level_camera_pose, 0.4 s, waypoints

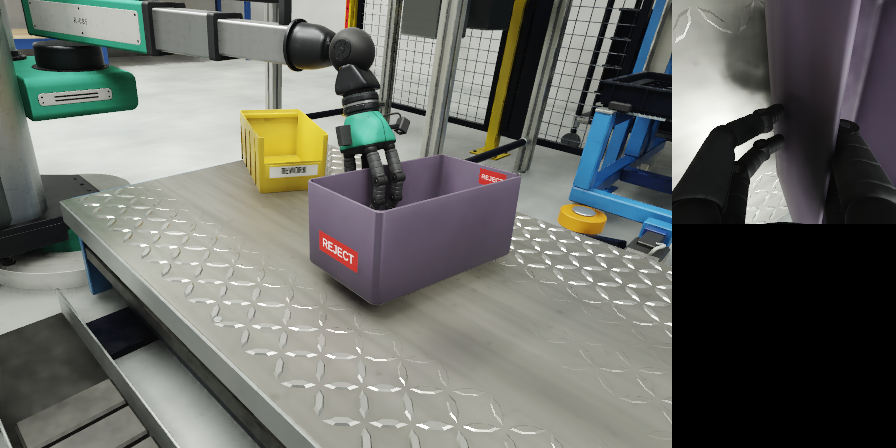R 87 308 698, 23 91 -33, 52 -41 -75, 0, tips 18 -5 145, 18 8 146, -18 8 146, -18 -5 146. Camera 393, 3 45 90, 100 -6 0
R522577424523591467552459425000t500500500i500500500m500500500r500500500

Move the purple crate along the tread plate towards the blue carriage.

R553577401524591466552459425000t500524485i500460471m500460471r500538472
